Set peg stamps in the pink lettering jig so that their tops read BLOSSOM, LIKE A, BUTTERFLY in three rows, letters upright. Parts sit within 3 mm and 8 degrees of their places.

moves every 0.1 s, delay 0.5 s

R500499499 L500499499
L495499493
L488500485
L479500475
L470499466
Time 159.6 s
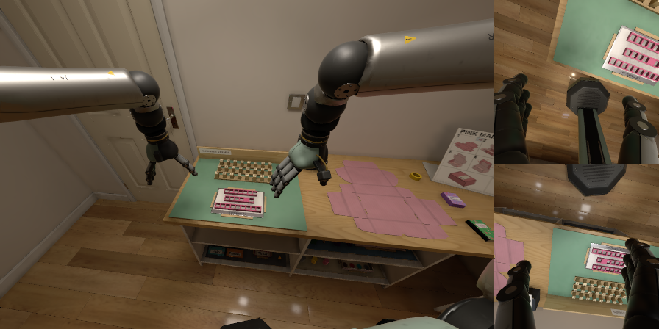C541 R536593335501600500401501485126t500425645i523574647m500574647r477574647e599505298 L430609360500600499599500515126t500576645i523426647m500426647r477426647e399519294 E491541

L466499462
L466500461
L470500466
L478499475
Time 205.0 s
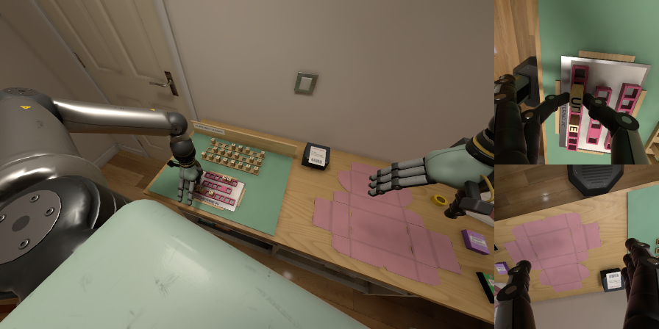C553 R590589294500600500412501547126t500425645i523574647m500574647r477574647e618502227 L440666344497600492532509594013t500516645i523413641m500485646r477413641e384557325 E528553

Lt500503500m500497500
Lt500504500
Li500496498r500496498
L500498499i500492494r500491494
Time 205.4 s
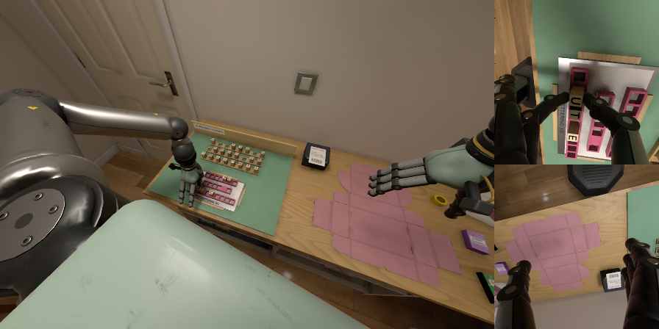C553 R589589294501600500412501547126t500425645i523574647m500574647r477574647e618502227 L440669344497600492533508594016t500517645i523413641m500483647r477413641e385558326 E528553

L501491499i500490492r500493495
L501484500i500491493
L503482507i500493494r500492493
L507485515i500495496r500492493
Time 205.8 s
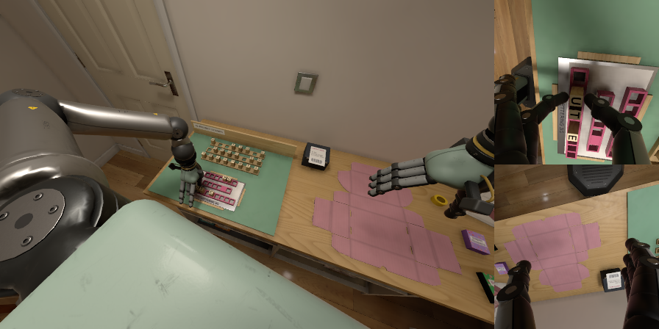C553 R589589294501600500412501547126t500425645i523574647m500574647r477574647e618502227 L440669344497600492533508594022t500520645i523413641m500481647r477413641e385558325 E528553

L512489528i500496497r500492493
L516492538r500494495
L519495544i500496497r500494495
L520496547i500496496r500496496e536493527
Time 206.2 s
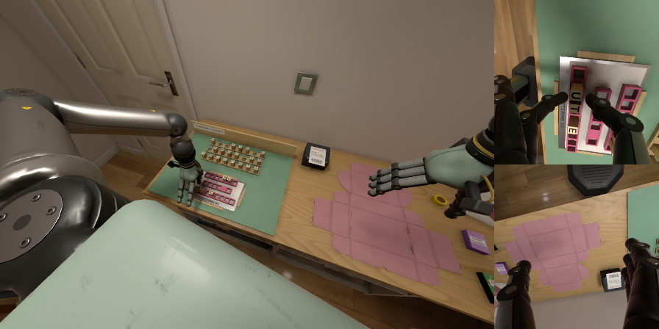C553 R589589294501600500412501547126t500425645i523574647m500574647r477574647e618502227 L440664345497600492532508594023t500522645i523406636m500480647r477407637e384557324 E528553

L520497548i500496496r500496497
L520498549
L520500549500501500500i500494494
L520501547i500493494
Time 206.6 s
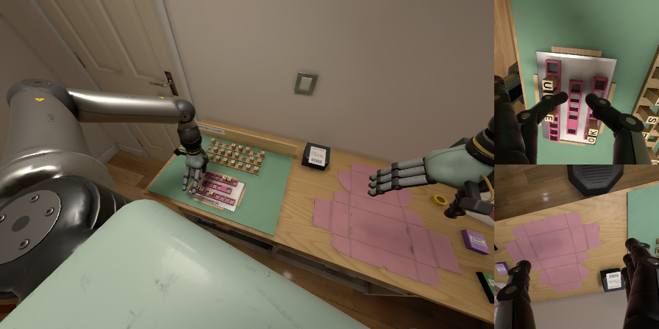C553 R590589294501600500412501547126t500425645i523574647m500574647r477574647e618502227 L447660362497600492533508594023t500522645i523402633m500480647r477401632e393555333 E528553

L518502543
L515504536i500496496
L511505527i500499499
L506506517
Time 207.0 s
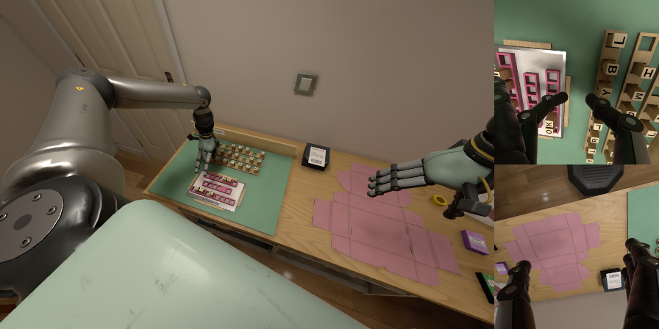C553 R589590293501600500412501547126t500425645i523574647m500574647r477574647e619502227 L455661384497600491533509594023t500522645i523402633m500480647r477398629e411555344 E528553

L502508508
L500508501
L499505499501500501500
hold
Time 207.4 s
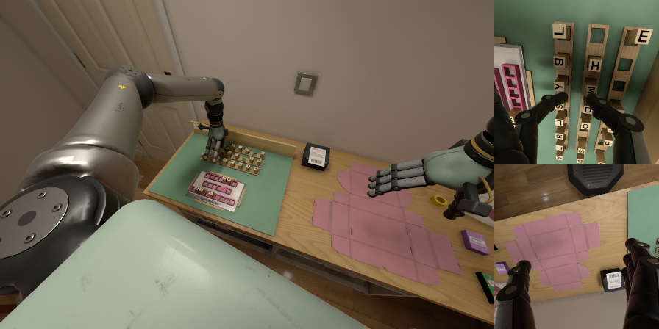C553 R589590293501600500412501547126t500425645i523574647m500574647r477574647e618502226 L462663400497600491533510594024t500522645i523397629m500480647r477398629e428558350 E528553

L500499498
hold
L500499499
L500505499
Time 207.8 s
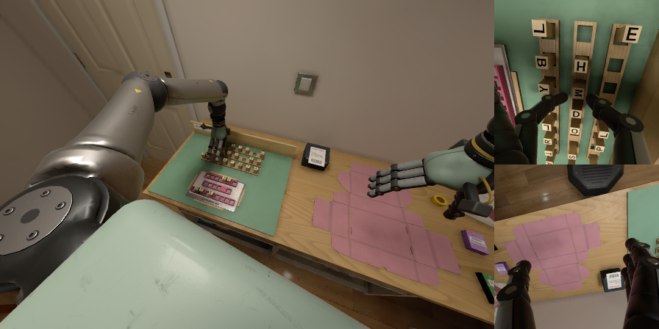C553 R589590293501600500412501547126t500425645i523574647m500574647r477574647e618502226 L463667402497600491533509594024t500522645i523397629m500480647r477398629e432560351 E528553

L500511499t500497500m500502500
L500510499t500494500m500505500
L500506498m500505500
L499503498t500494500m500505500
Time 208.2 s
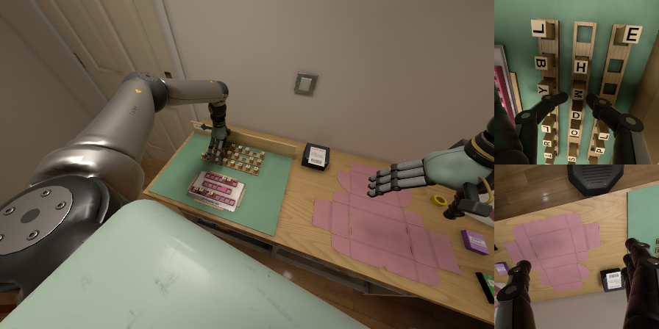C553 R589590293500600500412501547126t500425645i523574647m500574647r477574647e618502226 L463667402496600492533509594024t500522645i523397629m500480647r477398629e432560351 E528553

Lt500499499m500501499
Lt500496498i500502502m500506497r500501501
L500499499t500493497i500505504m500511495r500506505
Lt500491497i500506505m500514495
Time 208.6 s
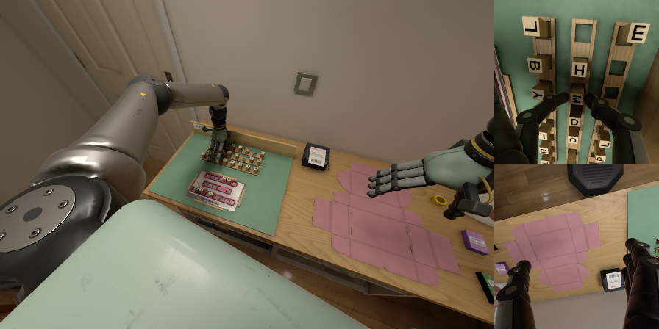C553 R589590293500600500412501547126t500425645i523574647m500574647r477574647e618502226 L463671402496600492533509594016t500518645i523397629m500484647r477398629e434563351 E528553

L500498498i500506505r500506505
L500492498i500506505r500506505
L500484499i500506505r500507505
L500476499i500507505r500507505
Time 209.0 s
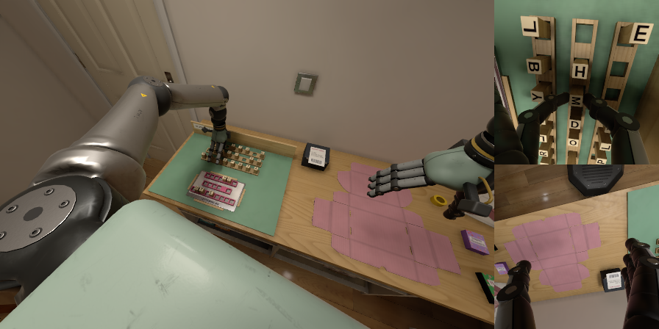C553 R589590293501600500412501547126t500425645i523574647m500574647r477574647e618502227 L463671402496600492533509594014t500516645i523399631m500485646r477399631e434563351 E528553

L501471496r500506504e495483500
L503475490r500506504e491483500
Re499500503 L506484481500500500500i500503502e486488497
L511489469
